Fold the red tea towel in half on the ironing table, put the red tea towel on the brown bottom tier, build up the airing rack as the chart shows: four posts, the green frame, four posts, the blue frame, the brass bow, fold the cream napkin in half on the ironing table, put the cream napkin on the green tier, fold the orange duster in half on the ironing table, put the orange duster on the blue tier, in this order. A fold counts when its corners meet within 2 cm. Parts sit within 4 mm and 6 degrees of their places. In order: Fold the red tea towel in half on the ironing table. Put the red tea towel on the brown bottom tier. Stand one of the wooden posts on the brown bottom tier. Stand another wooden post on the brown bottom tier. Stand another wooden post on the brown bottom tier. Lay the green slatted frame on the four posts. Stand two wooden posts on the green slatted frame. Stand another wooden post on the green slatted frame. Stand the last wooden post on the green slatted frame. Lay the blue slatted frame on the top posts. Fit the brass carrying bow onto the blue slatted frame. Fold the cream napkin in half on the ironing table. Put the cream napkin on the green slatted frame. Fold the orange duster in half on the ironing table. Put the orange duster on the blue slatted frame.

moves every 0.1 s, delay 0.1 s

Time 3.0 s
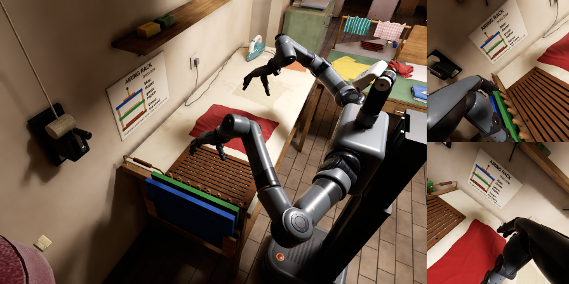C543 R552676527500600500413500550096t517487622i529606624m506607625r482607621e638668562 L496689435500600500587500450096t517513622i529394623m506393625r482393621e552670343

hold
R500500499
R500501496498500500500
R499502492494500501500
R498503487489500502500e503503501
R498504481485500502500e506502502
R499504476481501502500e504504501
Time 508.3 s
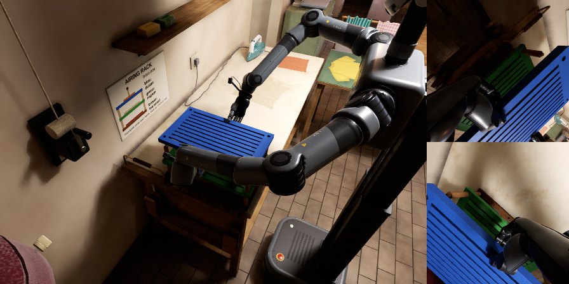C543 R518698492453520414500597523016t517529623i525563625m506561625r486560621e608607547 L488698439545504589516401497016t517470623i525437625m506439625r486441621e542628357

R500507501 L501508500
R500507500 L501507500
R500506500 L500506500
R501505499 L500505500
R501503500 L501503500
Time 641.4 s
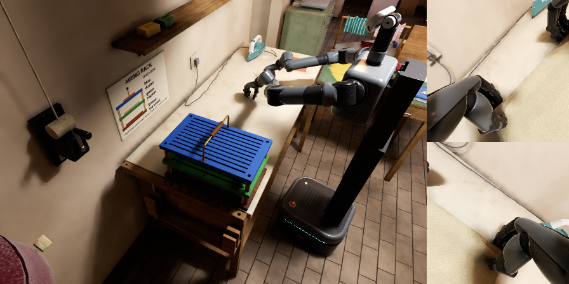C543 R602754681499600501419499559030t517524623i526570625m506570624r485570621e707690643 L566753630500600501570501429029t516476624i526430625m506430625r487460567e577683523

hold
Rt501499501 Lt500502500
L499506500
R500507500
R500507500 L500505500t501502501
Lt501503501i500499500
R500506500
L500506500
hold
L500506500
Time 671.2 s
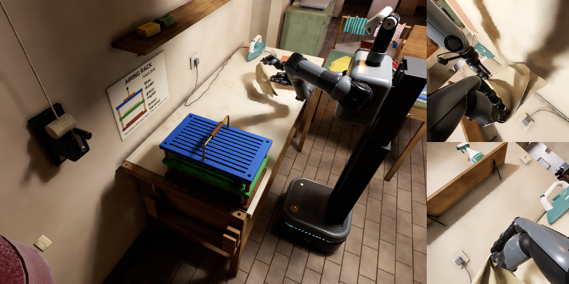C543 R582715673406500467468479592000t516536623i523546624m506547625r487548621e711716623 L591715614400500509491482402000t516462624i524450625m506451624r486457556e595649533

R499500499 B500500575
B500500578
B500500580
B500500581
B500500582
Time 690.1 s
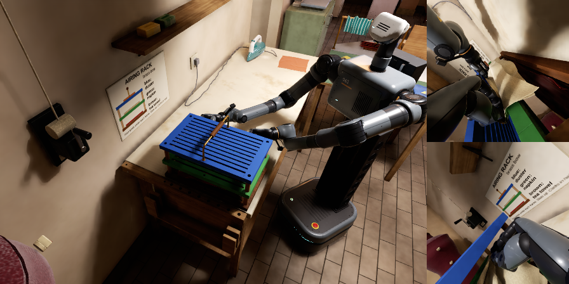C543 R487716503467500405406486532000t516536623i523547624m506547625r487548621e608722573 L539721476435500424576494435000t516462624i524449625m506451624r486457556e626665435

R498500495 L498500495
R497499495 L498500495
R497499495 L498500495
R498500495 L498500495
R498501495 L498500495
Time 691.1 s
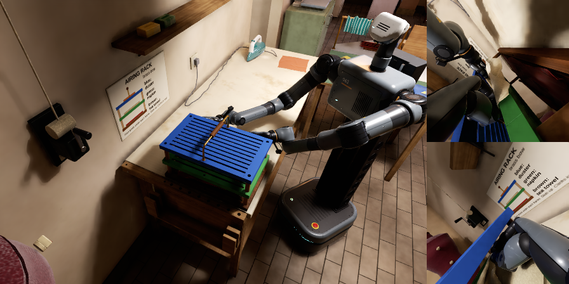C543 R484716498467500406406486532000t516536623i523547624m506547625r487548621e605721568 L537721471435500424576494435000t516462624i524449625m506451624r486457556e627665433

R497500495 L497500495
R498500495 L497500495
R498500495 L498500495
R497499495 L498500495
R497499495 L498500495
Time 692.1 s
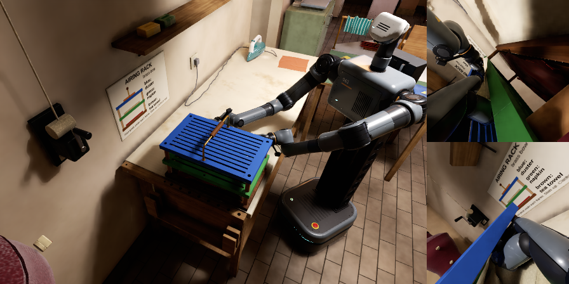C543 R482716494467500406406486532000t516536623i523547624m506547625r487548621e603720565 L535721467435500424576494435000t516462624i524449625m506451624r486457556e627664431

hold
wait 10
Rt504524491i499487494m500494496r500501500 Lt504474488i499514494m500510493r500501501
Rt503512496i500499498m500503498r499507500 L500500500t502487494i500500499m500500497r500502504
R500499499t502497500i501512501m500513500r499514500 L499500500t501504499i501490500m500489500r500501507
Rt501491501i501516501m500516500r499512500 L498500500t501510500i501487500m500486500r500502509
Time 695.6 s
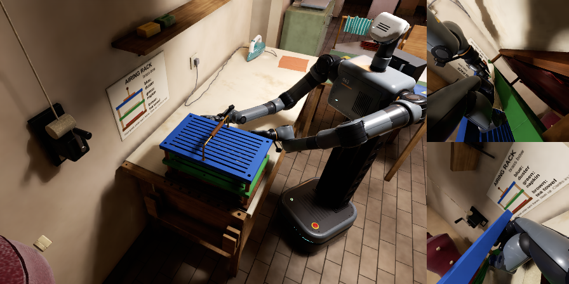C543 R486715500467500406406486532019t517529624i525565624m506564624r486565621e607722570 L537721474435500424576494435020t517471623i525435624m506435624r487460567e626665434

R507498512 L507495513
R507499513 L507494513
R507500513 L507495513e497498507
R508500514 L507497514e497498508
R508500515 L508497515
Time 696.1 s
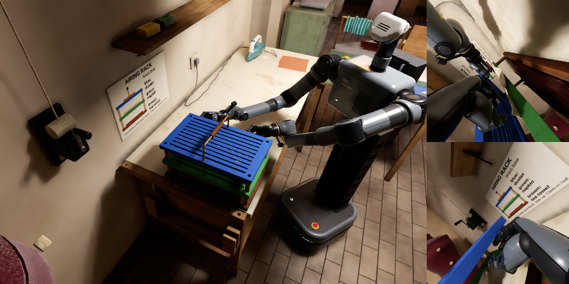C543 R489715508467500406406486533020t517529624i525565624m506565624r486565621e611723577 L541718481435500424576494435020t517471623i525435624m506435624r487460567e625664437

R508499515 L509497516
R508499516 L508497516
R508499515 L508497516
R508499514 L508498514
R507500513 L507498512
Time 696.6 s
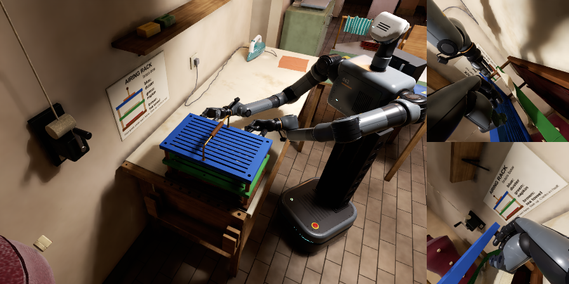C543 R494715516467500406406486532020t517529624i525565624m506565624r486565621e615722585 L546717489435500424576494435020t517471623i525435624m506435624r487460567e624665441

R505500510 L505499510
R503500506 L503499506
R502499502 L502499503
hold
hold
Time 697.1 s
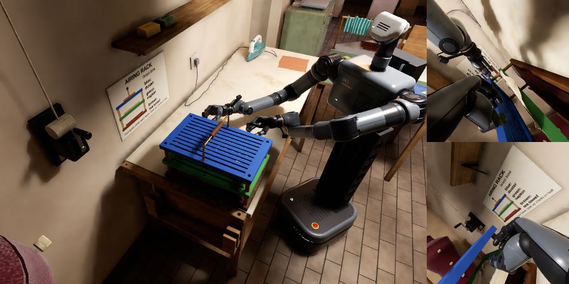C543 R496715521467500405406486532020t517529624i525565624m506565624r486565621e618721590 L548716494435500424576494435020t517471623i525435624m506435624r487460567e623666443

hold
R501501502502499501500 L500501501504498501500
R502502503505497503500 L501502503507496502500
R504503504509495505500 L503503506510494503500e499509509
R505503506511494506500 L503503507512493504500
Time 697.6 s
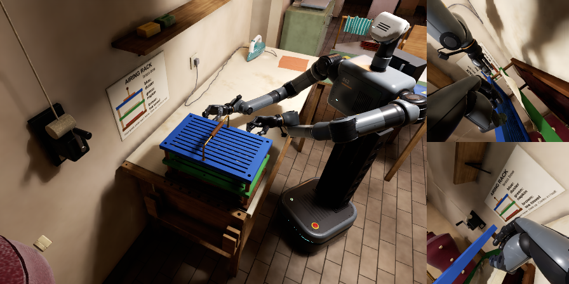C543 R497716521471507404406479527020t517529624i525565624m506565624r486565621e615716597 L549717495440506421580502440020t517471623i525435624m506435624r487460567e623669445

R505503506511494506500 L503503507513492504500
R505503505512494506500 L504503507513492503500
R505503504512493506500 L504503506513492503500
R506503504512493506500 L503503506514492504500
R505503505512494506500 L503504506514492504500
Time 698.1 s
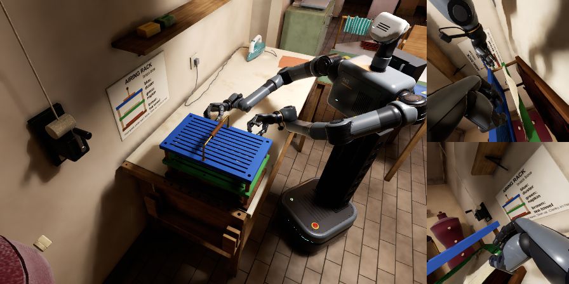C543 R501718524481525405407465509020t517529624i525566624m506565624r486565621e609701609 L551720499451524416587521456020t517471623i525435624m506435624r487460567e624678450

R505503505511494506500 L503503506513492504500
R506503505511493506500 L503503507513492504500
R506503505512493506500 L504503506513492504500
R505503505512493505500 L504503506513492503500
R505503504512493506500 L503503505513492503500e502507509
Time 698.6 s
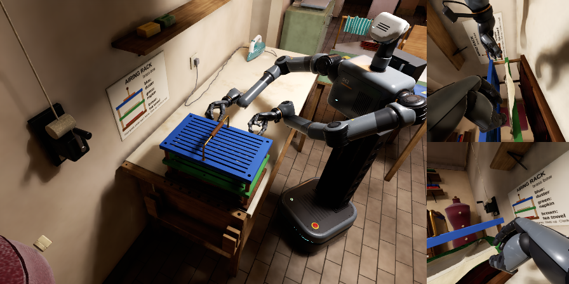C543 R504721527488544411411455489020t517529624i525566624m506565624r486565621e604687614 L553722502463543418591536477020t517471623i525435624m506435624r487460567e626685455

R506504504512494506500 L503504506513492504500
R506503504511494506500 L504503505513492504500
R506503505511493506500 L504503506513493504500e501504507
R506503504512493506500 L503503505513492504500e499498507
R506504504512494506500 L503503506513492503500e498496507
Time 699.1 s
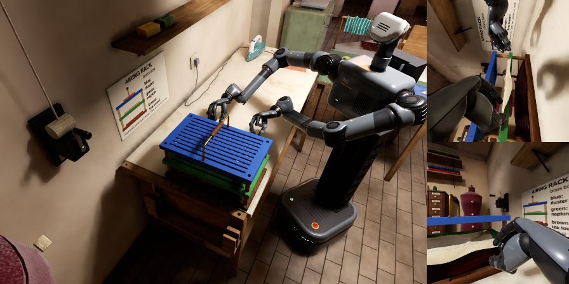C543 R507724530492562422419450468020t517529624i525566624m506565624r486565621e602677616 L555725505471561426590545502020t517471623i525435624m506435624r487460567e627687460

R506503504512494506500 L504503506513492503500e499496505
R506503504512493505500 L504503505514492504500e499496504
R506503503511493506500 L504503505514492504500e499496503
R506504503511494506500 L504504505513492503500e499496502
R507504504512494506500 L504504505513492503500e498496503
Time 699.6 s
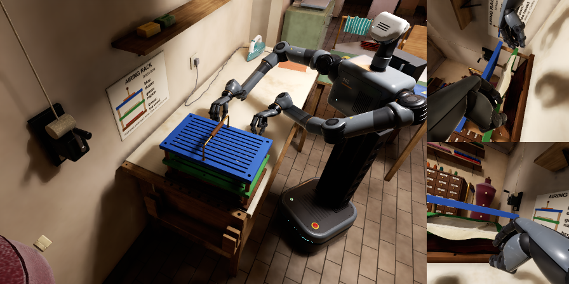C543 R510727533493577437430451448020t517529624i525566624m506565624r486565621e600669616 L558727509477577440585546527020t517471623i525435624m506435624r487460567e626685462

R506503504512493506500 L504503505513492504500e499496501
R506504504512493506500 L504503505513492504500e499497500
R506503504512494506500 L504503504514492503500e499497498
R507504503511494505500 L504503504514492503500e499497498
R507504503511493505500 L504504504513492503500e499496498
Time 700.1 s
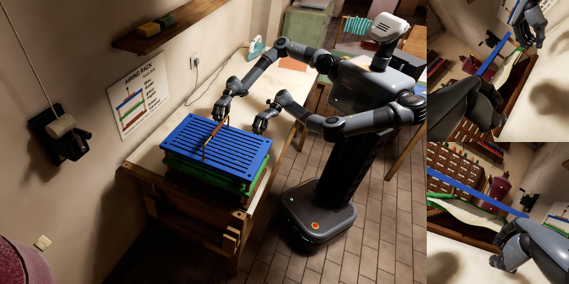C543 R513729536490588454441457431020t517529624i525566624m506565624r486565621e600664616 L560729512479588457577542549020t517471623i525435624m506435624r487460567e626684462

R507504504512493506500 L504504505513492503500e499497498
R506503503511494506500 L503503504512493503500e498496498
R505503502509495504500 L503503504510494503500e498494497
R504502502506496503500 L502502502508495502500e498495498
R502501502504498502500 L502501501505497501500
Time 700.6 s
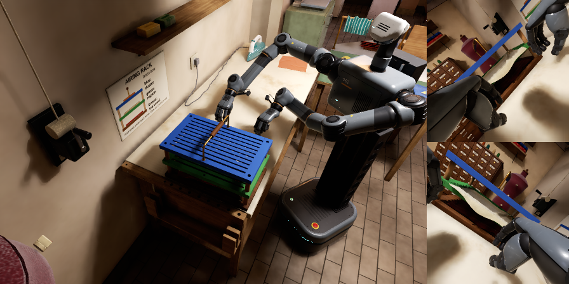C543 R516731538486594470453467418020t517529624i525566624m506565624r486565621e599658616 L562732515479594475567533567020t517471623i525435624m506435624r487460567e625681461

R501501501503499501500
L500500500501499500500
L500500500
L500500500500500500500e499497500
L500500500
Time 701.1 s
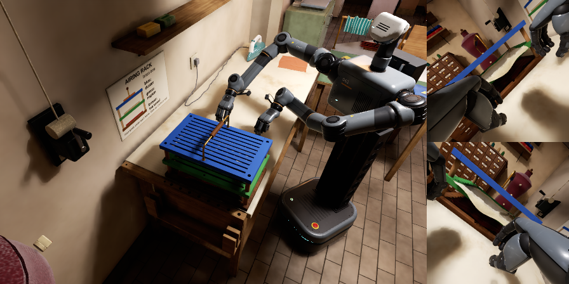C543 R517732538485595473455469416020t517529624i525566624m506565624r486565621e599657616 L562732515479595478565530569020t517471623i525435624m506435624r487460567e625681461

hold
hold
Rt515506500i501511502m500505502r500501500
Rt539523492i504540498m500522505r499512502
Rt550541477i506557487m500555499r496543500
Rt536554462i507562472m500576479r494559491
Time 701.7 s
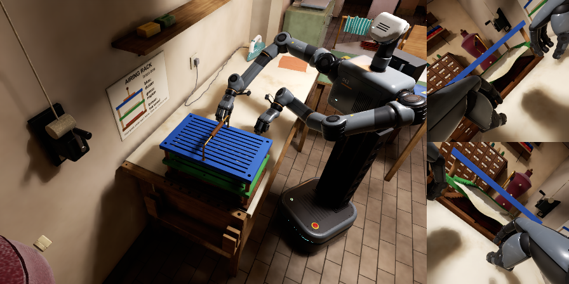C543 R517732538485595473455469416028t544540622i527590626m506579629r485572622e599657616 L562732515479595478565531569020t517471623i525435624m506435624r487460567e624681461

Rt504556457i504539476m500562473r494563475
Rt487539470i502520484
Rt486519486i501506493m500512489r498518485
Ri500503496r499506494
Rt499501499r500502497 Li500499501
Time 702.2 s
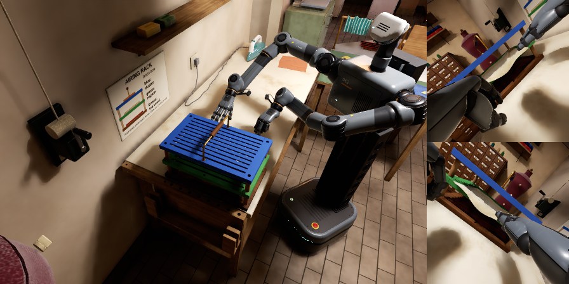C543 R517732538485595473455469416027t560602575i533641599m506651603r478642600e599657616 L562732515479595478565531569020t517471623i525435624m506435624r487460567e624681461

Lt514495500i501488502m500495502r500500501
Rt500500499 Lt538478493i503464499m500472505r500501516
Rr500499500 Lt549460478i506437483m500439497r499474547
Rt499500500r500503496 Lt537446462i507439474m500427482r494423546
Lt505444457i505459474m500441472r492403518
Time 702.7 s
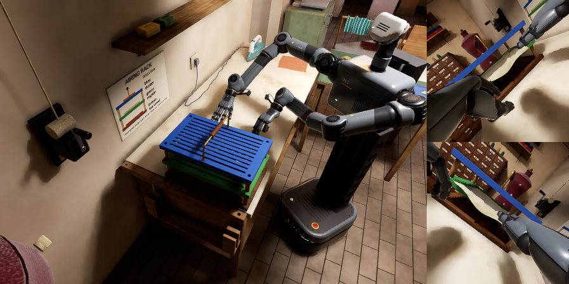C543 R517732538485595473455469416028t558603574i533642597m506653602r479640602e599657616 L562732515479595478565531569040t562445612i530386619m506392629r487452600e624681461

Lt491462470r493423488
Lt485480486i501493493
Lt494494496m500496496
L500500499t496497499r499494493
Rr500499500 L497502496499500500500e499496500
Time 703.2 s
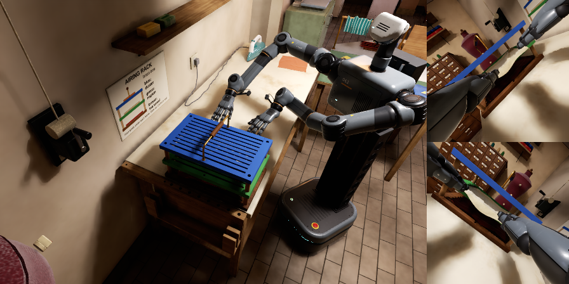C543 R517732538485595473455469416028t558603574i533642597m506653602r478641601e599657616 L562732515479595478565531569029t559398574i533357597m506347602r479360602e624681460

Rr500503496 L493504491498499500500t499499500e498493500
L489506486497498500500t498499500m500500499e497490500
L487507482496497500500t498499500m500501500e496487501
L486505480496498500500t501500500e496486500
L486502480497498500500e498491497
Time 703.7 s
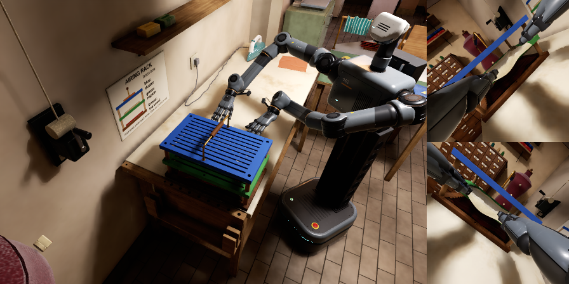C543 R517732538485595473455469416028t558603574i533642597m506653602r478641601e599657616 L557735509480594472563534570028t558397574i533357597m506347602r478356597e623676461

Rr500499500 L487501479499498500500m500499500e499495493
Rr500503496 L487501478
L487500478500499500500t499500500
L487500478m500500499
L487500477500498500500m500499498
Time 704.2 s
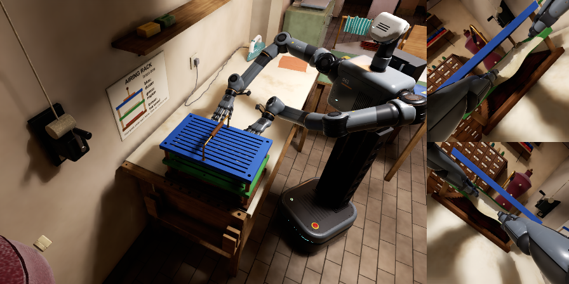C543 R517732538485595473455469416028t558603574i533642597m506653602r479640602e599657616 L549736497481593469561536571029t559397574i533357597m506346601r478356597e623673457

L488501478
L488501478m500498498
L489501478m500499498
L490502479m500498498e501495490
Rr500499500 L491502482m500499498
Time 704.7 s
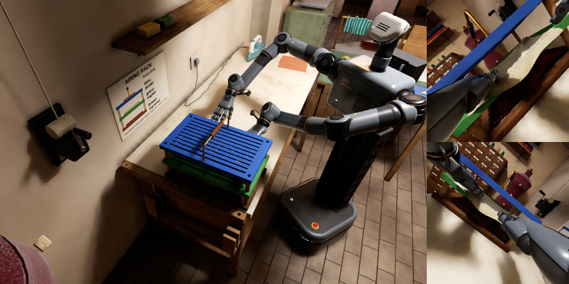C543 R517732538485595473455469416028t558603574i533642597m506653602r478641601e599657616 L542736484482593469560535572029t558397574i533357597m506347602r478356597e623672451

Rr500503496 L493500487m500500499
L496501492m500501500
L498501495
L500500498
hold
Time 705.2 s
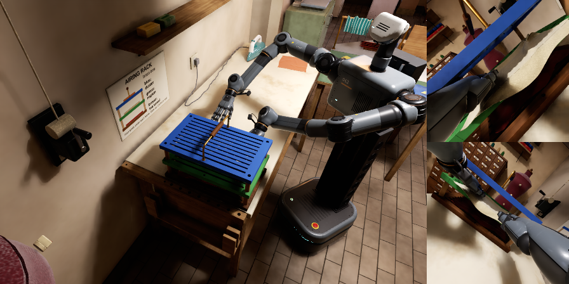C543 R517732538485595473455469416028t558603574i533642597m506653602r479641601e599657616 L539737479482593469560535572029t558397574i533357597m506347601r478356597e623672449

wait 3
L500500500
L499501501502499503500
L498501502503499504500
L499501501502500503500
L500502500
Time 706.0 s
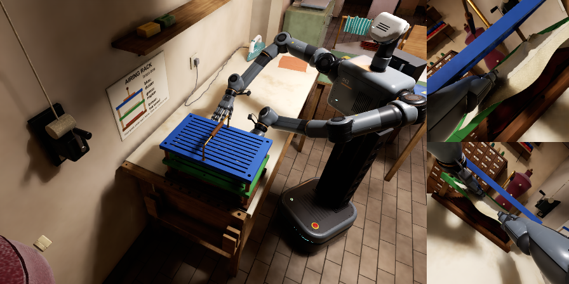C543 R517732538485595473455469416028t558603574i533642597m506653602r478641601e599657616 L538737479479593471558536573029t558397574i533357597m506347601r478356597e623673449

hold
L500501500
L500502500
Rr500499500
Rr500503496 L501501499
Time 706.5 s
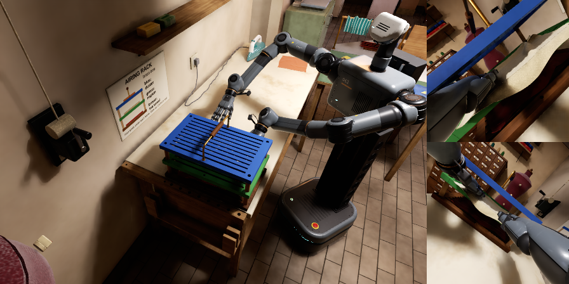C543 R517732538485595473455469416028t558603574i533642597m506653602r478641601e599657616 L538738480478593472558536573029t558397574i533357597m506347601r478356597e623673449

L501502499
L500502500
hold
L500501500
L500502500
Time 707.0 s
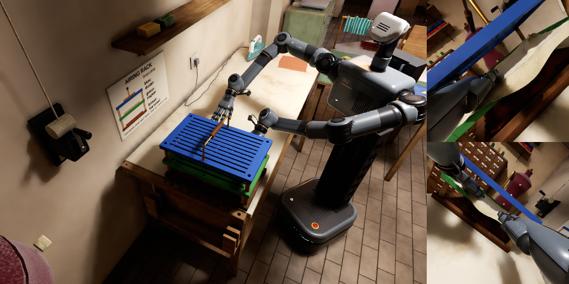C543 R517732538485595473455469416028t558603574i533642597m506653602r478641601e599657616 L538739479478593472558536573029t558397574i533357597m506347601r478356597e624674449

L501502500
L501502500m500500501
L500499500
L500499500i500500499
hold
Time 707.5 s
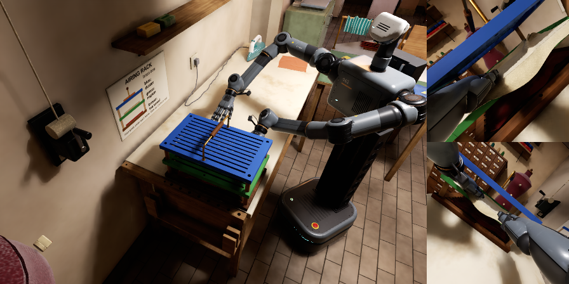C543 R517732538485595473455469416028t558603574i533642597m506653602r478641601e599657616 L538739480478593472558536573029t558397574i533357597m506347601r478356597e624674449

Li500500499
Li500500499
Rr500499500 Li500500499
Rr500503496 L500500499i500500499
L499500498i500500499
L498501497i500500498
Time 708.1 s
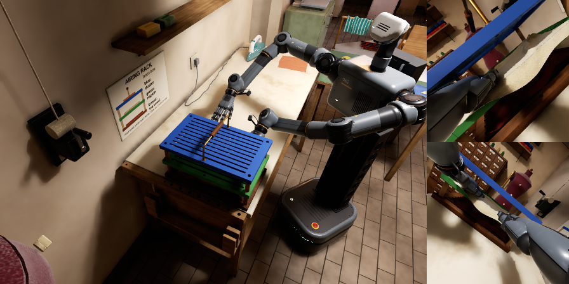C543 R517732538485595473455469416028t558603574i533642597m506653602r479639603e599657616 L538739479478593471558536573028t558397574i533358598m506347601r478356597e624674449

L498501495i500500497
L498501495
L498501495i500497493
L498500496
L498500496i500498499
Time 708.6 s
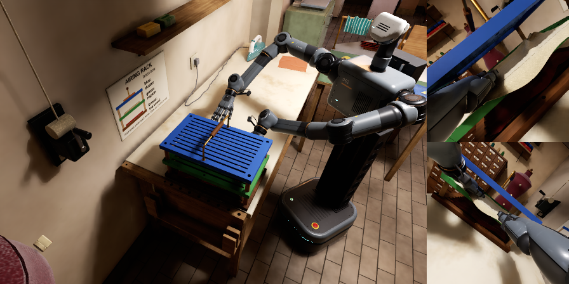C543 R517732538485595473455469416028t558603574i533642597m506653602r478641601e599657616 L537739477478593472558536573029t558397574i533357594m506347601r478356597e624674448

L498500497i500498500
L499500497i500499501
Li500502504
Lm500501501
hold
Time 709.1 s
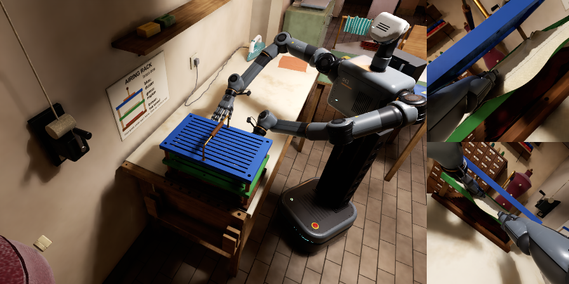C543 R517732538485595473455469416028t558603574i533642597m506653602r478641601e599657616 L536739476478593472558536573030t558397574i534355593m506347601r478356597e624674447

hold
Rr500499500 Lm500501501
R500500499r500503496
R499501494499498500500
R498503488498496501500
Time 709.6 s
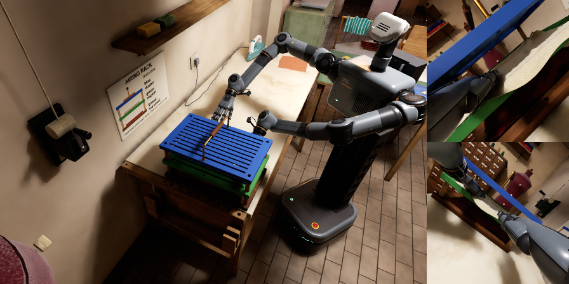C543 R516732537486595472456469416028t558603574i533642597m506653602r479640602e598658615 L536739476478593472558536573029t558397574i533357597m506347601r478356597e624674447

R496504481498493501500 Lm500501501
R494504476498492501500
R493503474498493501500
R493502474498494501500
R493501475499495501500
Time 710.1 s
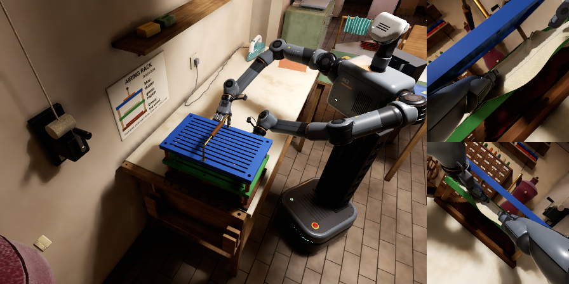C543 R513734526488594467467465412028t558603574i533642597m506653602r478641601e593664610 L536739476478593472558536573029t558397574i533357597m506347601r478356597e624674447

R492500475500497500500
R492500474500498500500
R491500474500498500500
R491500475500497500500 Lm500501502
R490501475
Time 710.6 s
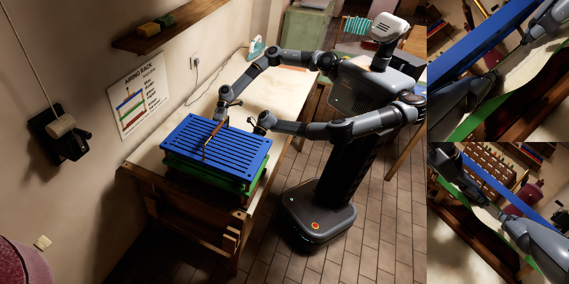C543 R509734512490594466472465411028t558603574i533642596m506653602r478641601e585669600 L536739476478593472558536573029t558397574i533357597m506347601r478356597e624674447

R490502475500499501500
R490502476r500499500
R490502479r500503496 L500500499m500501500
R491502482 Lm500502501
R493501486
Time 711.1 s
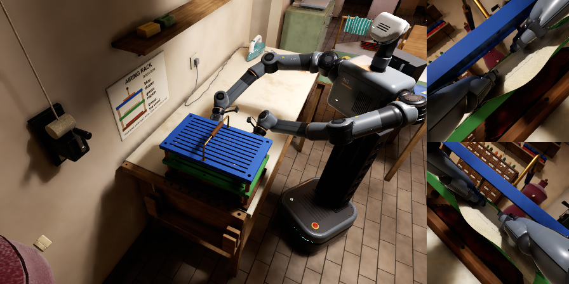C543 R502735499490594466474465410028t558603574i533642596m506653602r479640602e578673586 L536739476478593471558536573029t558397574i533357597m506347601r478356597e624674447

R496501490
R499501496500500500500
R500500499
hold
Lm500501501
L500500500
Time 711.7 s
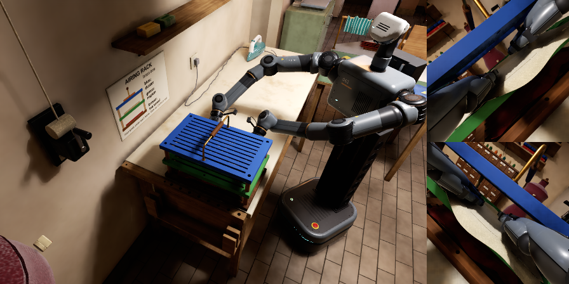C543 R501736496490594466474465410028t558603574i533642596m506653602r478641601e577674583 L536739476478593472558536573029t558397574i533357597m506347601r478356597e624674447

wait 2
R499501501501500503500
R497503501501499505500
R498503501 Lm500500502
R500503500500500501500
R500502500r500499500
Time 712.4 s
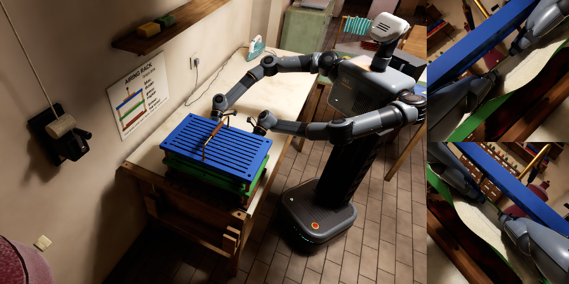C543 R500737496486593467476464410028t558603574i533642596m506653602r478641601e577675584 L536739476478593472558536573029t558397574i533357597m506347601r478356597e624674447

Rr500503496
R500501500 Lm500501501
hold
R500502500
hold
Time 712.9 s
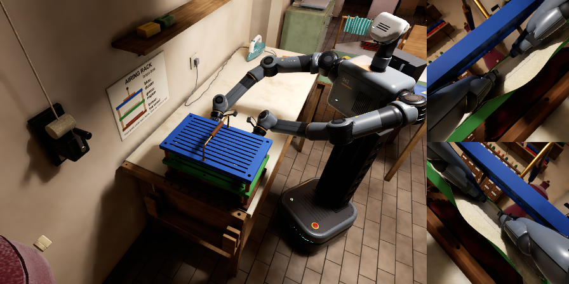C543 R500738496486593467476464410028t558603574i533642596m506653602r478641601e577676584 L536739476478593472558536573029t558397574i533357597m506347602r478356597e624674447

R500501500
R500501500
R500502499
R500502499
R501502500
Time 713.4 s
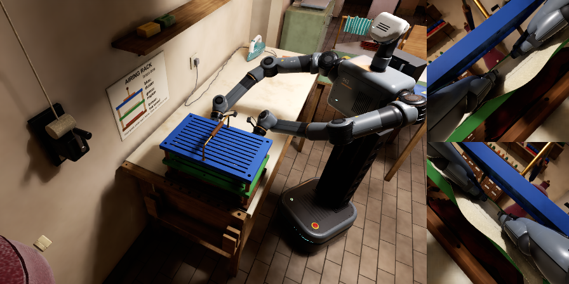C543 R500739496486593467476464410028t558603574i533642596m506653602r478641601e577676583 L536739476478593472558536573029t558397574i533357597m506347601r478356597e624674447

hold
R500501500
R500502500r500499500 Lm500502500
R500502500r500503496
R500500500r500500499
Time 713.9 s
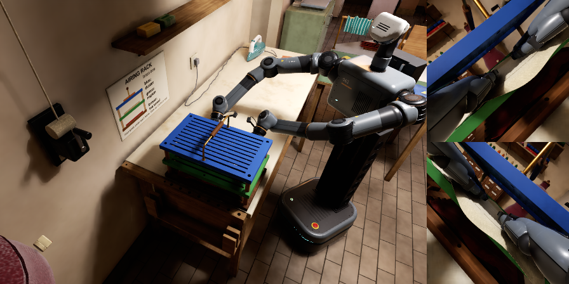C543 R500739496486593467476464410028t558603574i533642596m506653602r478642601e577677583 L536739476478593472558536573029t558397574i533357597m506347602r478356597e624674447

Rr500504494 Lm500501502
Rr500501498 Lm500502503
Rr499505492
Rr500501496 Lm500501501
Rr499505491 Lm500500501
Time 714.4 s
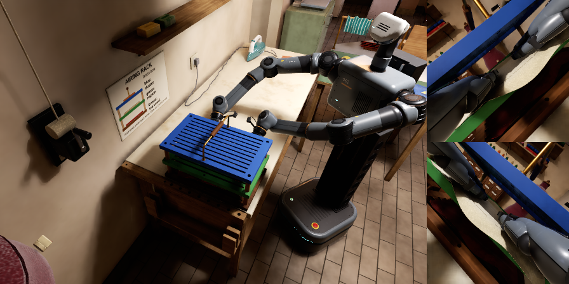C543 R500739496486593467476464410028t558603574i533642596m506653602r478642600e577677583 L536739476478593472558536573028t558397574i533357597m506348602r478356597e624674447

Rr500501497
Rr500501500
R501500500r500498504
R501501499500500499500r500499502
hold
